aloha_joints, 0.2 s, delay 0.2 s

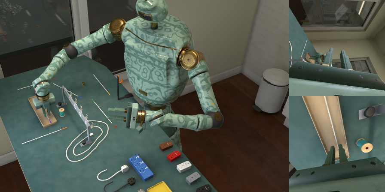R joints 65 44 -63 68 -143 99 100, 560 -370 38, 1 0 -100, -93 36 -1, 13. L joints 40 49 -40 115 -82 11 -146, 543 113 315, 60 -79 11, -25 -6 97, 24. Torso joints 316. Base. Camera 1352 904 1359, -62 -46 -64, -61 79 3
[0.694, 0.860, -0.697, 2.016, -1.438, 0.190, -2.556, 0.22, 1.128, 0.766, -1.108, 1.179, -2.499, 1.730, 1.754, 0.12, 0.316, 0.000, 0.000, 0.000]

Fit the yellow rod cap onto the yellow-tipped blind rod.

[0.694, 0.860, -0.697, 2.015, -1.439, 0.190, -2.556, 0.22, 1.135, 0.771, -1.109, 1.186, -2.498, 1.741, 1.751, 0.12, 0.316, 0.000, 0.000, 0.001]
